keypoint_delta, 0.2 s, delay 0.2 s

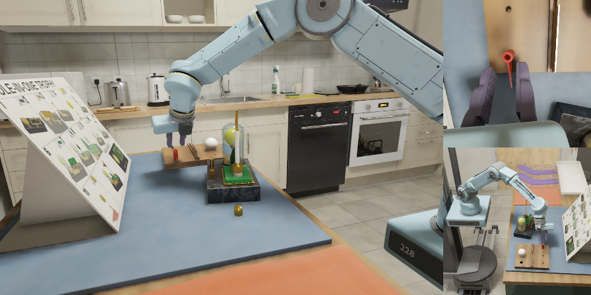R -125 192 767, -19 87 46, 92 -1 40, 25. Base. Camera 279, -1 27 96, 100 4 0

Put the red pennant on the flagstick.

R492531513498499501498499501 B500500500
